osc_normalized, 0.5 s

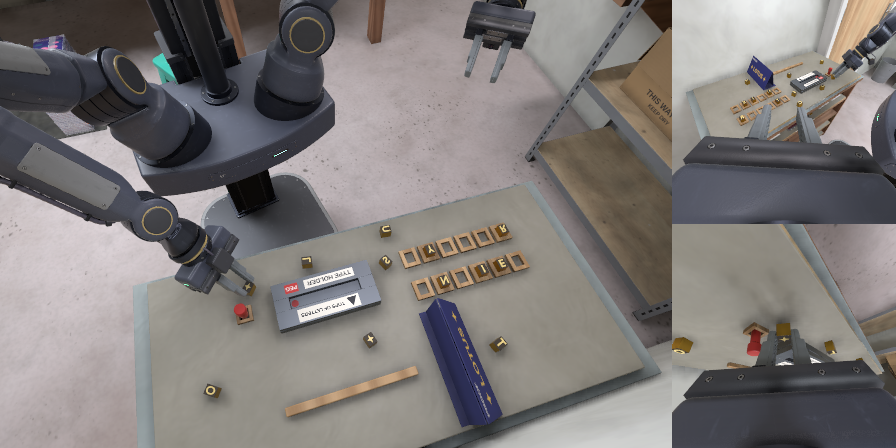R 430 -132 51, 38 33 -86, -65 76 0, 20. L 349 422 265, 59 -71 -37, -78 -63 -4, 36. Base. Camera 726 -86 723, -43 23 -88, 47 88 0

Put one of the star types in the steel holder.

[0.125, 0.233, 0.268, 0.002, -0.005, 0.218, 1.00, 0.092, -0.115, -0.087, 0.141, 0.084, -0.341, 0.35, 0.000, 0.000, 0.000]
